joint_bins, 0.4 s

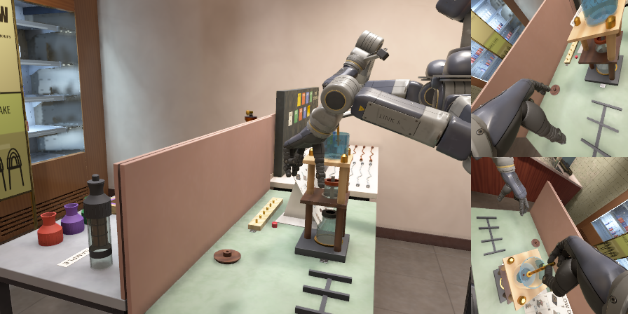R joints 11 96 -58 105 74 -97 49, 387 58 463, 0 0 -100, 76 64 0, 0, tips 18 36 106, 19 54 108, 6 45 64, -10 42 57, -22 42 52. L joints 91 77 -74 100 99 -77 -33, 419 369 323, 0 0 -100, -77 64 0, 96, tips 15 10 124, 24 -103 125, 6 -103 125, -10 -40 66, -21 -39 60. Torso joints 610. Base. Camera 262 1254 559, 35 -91 -21, -93 -36 1

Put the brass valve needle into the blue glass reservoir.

132 117 117 137 119 137 129 0 128 128 128 128 128 128 128 128 128 128 128 128 128 128 128 128 129 129 128 129 128 128 255 128 128 128 128 128 128 128 128 128 128 128 128 128 128 128 127 128 128 128
